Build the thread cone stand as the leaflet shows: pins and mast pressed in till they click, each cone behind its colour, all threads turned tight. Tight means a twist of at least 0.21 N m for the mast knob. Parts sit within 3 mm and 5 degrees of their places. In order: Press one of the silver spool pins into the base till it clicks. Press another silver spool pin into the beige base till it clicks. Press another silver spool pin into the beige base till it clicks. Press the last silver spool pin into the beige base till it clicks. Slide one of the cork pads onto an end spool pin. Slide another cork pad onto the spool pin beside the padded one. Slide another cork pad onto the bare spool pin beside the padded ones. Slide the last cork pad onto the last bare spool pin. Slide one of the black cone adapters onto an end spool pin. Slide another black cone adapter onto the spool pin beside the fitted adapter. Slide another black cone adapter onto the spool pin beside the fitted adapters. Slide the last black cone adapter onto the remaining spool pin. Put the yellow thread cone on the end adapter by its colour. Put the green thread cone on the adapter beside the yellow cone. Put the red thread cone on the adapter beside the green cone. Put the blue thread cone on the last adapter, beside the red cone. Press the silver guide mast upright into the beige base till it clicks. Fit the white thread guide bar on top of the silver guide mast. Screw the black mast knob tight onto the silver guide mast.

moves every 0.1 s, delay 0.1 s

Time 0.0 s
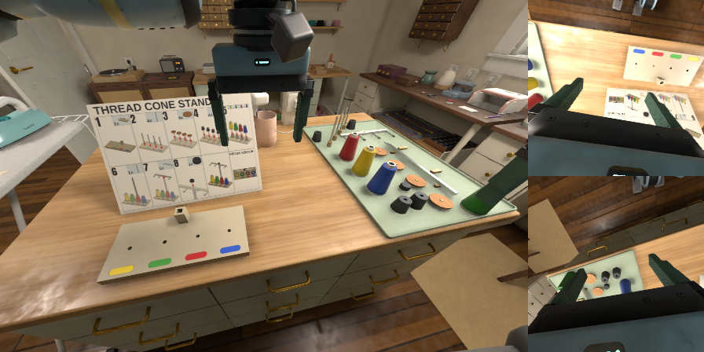C542 R594553293500600500400500490110e636512230 L495542315500600500400500490110e430503279

hold
R500497500 L500497500e500502502
R500491500e499490498 L500491499e500503505
R500484499501500500500e499482496 L500483499501500500500e500499506
R500478499e498475495 L500477499e502493504
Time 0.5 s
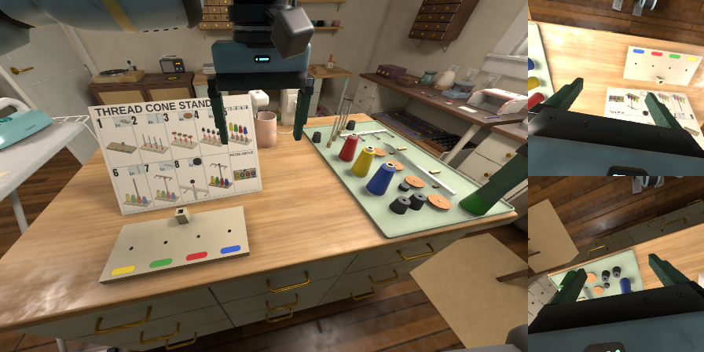C542 R594552293500600500400500490110e636512231 L495542316500600500400500490110e430506280

R500473499e496471496 L500472499e505489502
R500475499500500500500e497473497 L500475499e505488500
R500479500e498476497 L501479500e503486499
R500481500e499476497 L501480500501500500500e503485498
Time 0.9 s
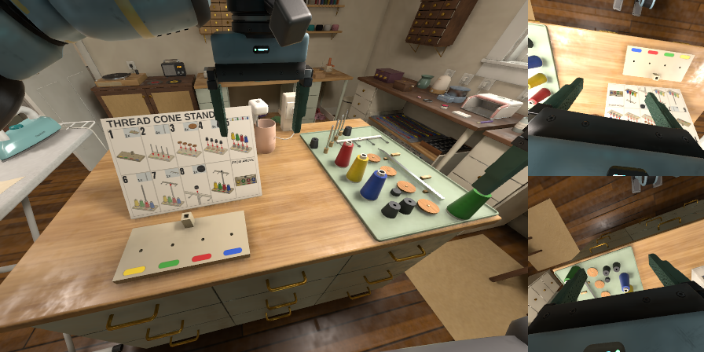C542 R593550296500600501400500490110e634511232 L495540319500600501400500490110e431511284

R500480500e499475497 L500480500e502484497
R500480500501500500500e498474496 L500480500e503483496
R500481500e498474496 L500481500e504484496
R500482500500500500500e498473497 L500482500e504484495
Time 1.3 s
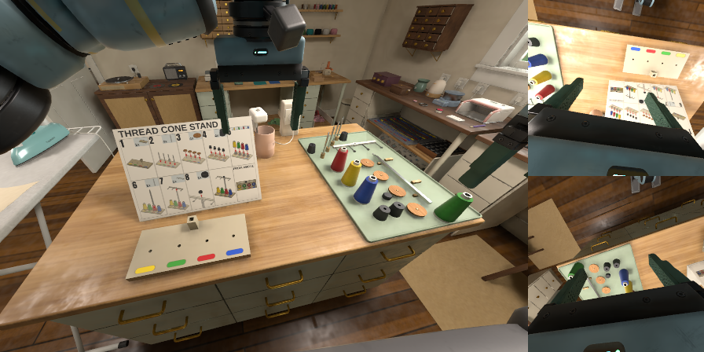C542 R593552301500600502400500490110e633510235 L494541323500600502400500490110e432514288

R501483500e497471498 L500483501e504484494
R500488501499500500500e497471499 L500489501499500500500e504487494
R500497502498500500500e497483502 L500499502e504496498
R500502502 L500505503499500500500e503504502
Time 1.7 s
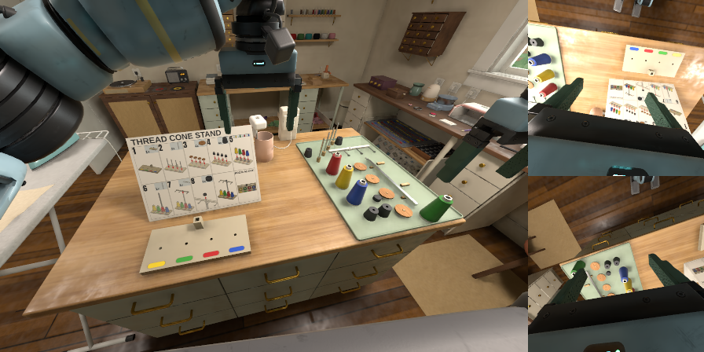C542 R592557309500600501400500490110e631509242 L493546331500600501401500490110e433519293

hold
R500496500
hold
hold
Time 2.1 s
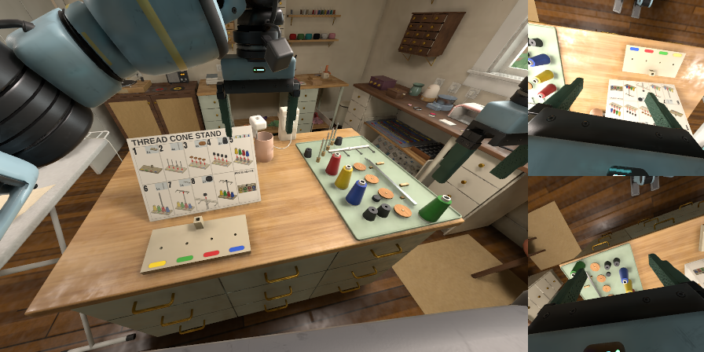C542 R592558309500600500400500490110e630507243 L494548332500600500401500490110e433520293

L495498497
L487497493500499500500e482491495
L476496486500497500500e469483490
L466495480500496500500e458476483
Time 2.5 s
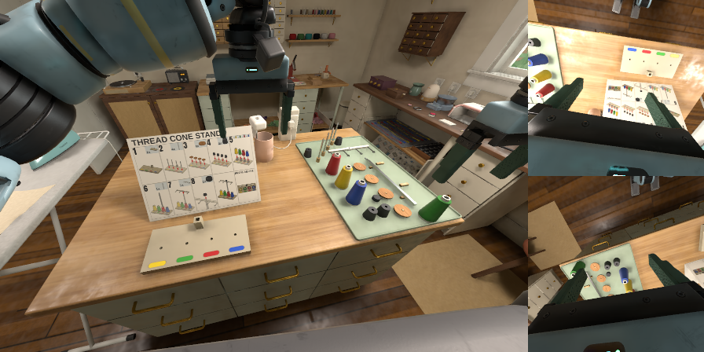C542 R592558309500600500400500490110e630507243 L490547329500600500401500489110e429519292

L459497476499495500500e453481481
L456498475499494500500e451492482
L456499474500494500500e452499481
L456502474499494500500e454503480
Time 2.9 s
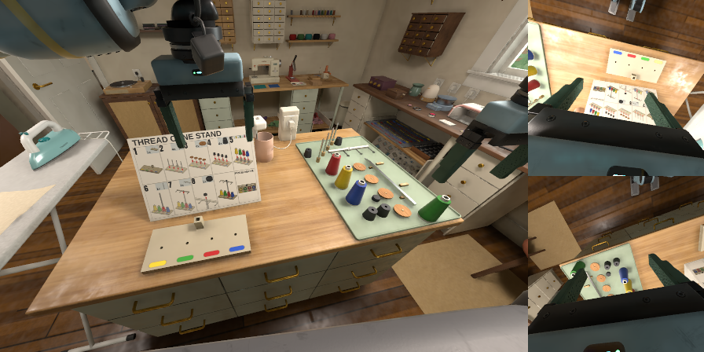C542 R592558309500600500400500490110e630507243 L472546319500600500402500481110e409512285

L456504474499495500500
L455506474499495500500
L455508475500494500500
L456511475500494500500
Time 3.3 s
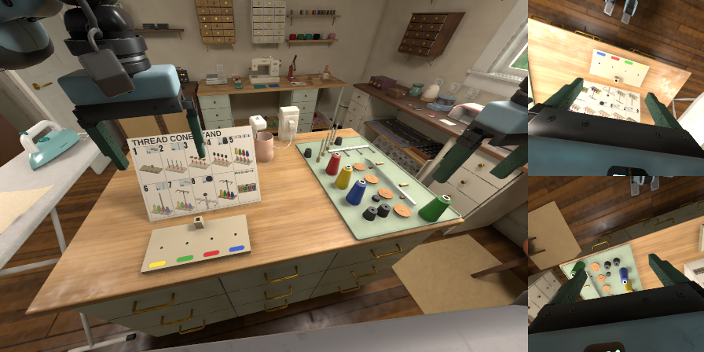C542 R592558309500600500400500490110e630507243 L452548308500600500404500473110e389514275

R500500500 L457513475499495500500e463514469
L458514476499495501500e465513466
L458514476500495501500
L458514476500495500500
